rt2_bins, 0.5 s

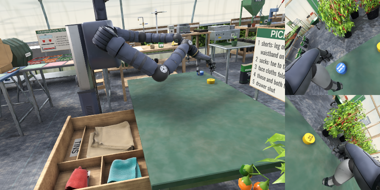R 675 -83 950, 13 -20 -97, 98 16 10, 78, tips 14 0 124, 22 93 125, 4 93 125, -12 94 122, -27 91 108. L 725 240 962, 12 -7 -99, -99 -1 -12, 77, tips 15 -1 125, 21 -93 126, 4 -93 126, -12 -94 122, -27 -95 107. Base. Camera 139 -1234 1317, 8 92 -38, 99 -13 -9

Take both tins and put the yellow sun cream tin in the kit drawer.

0 171 183 141 121 127 151 48 128 128 128 128 128 128 128 128 128 128 128 128 128 128 128 153 133 136 127 130 128 51 128 128 128 128 128 128 128 128 128 128 128 128 128 128 128 128 128 128
